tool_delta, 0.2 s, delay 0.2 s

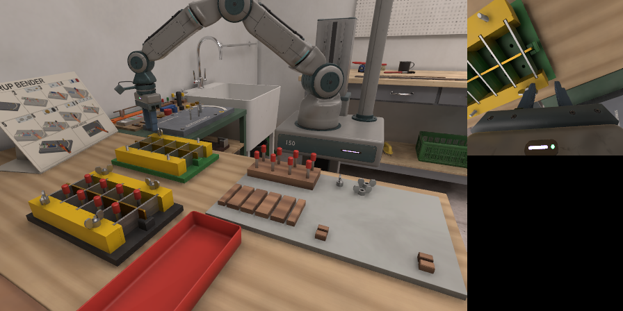R -308 283 933, 0 100 0, -67 0 75, 38. Base. Camera 371, -1 40 92, 100 3 0

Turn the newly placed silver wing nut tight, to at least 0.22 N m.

R473481500500500481499 B500500499
